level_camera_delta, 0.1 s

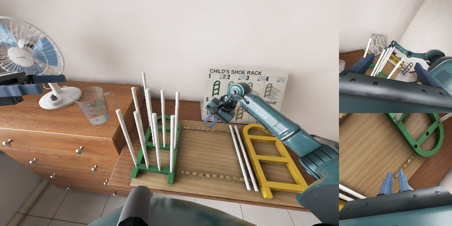R 184 470 442, -34 93 10, -72 -33 61, 17. L -301 172 301, 97 7 24, 25 -29 -92, 110. Base. Camera 582, 0 67 74, 100 0 0

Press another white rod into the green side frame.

R549506489512485482500 L500500500
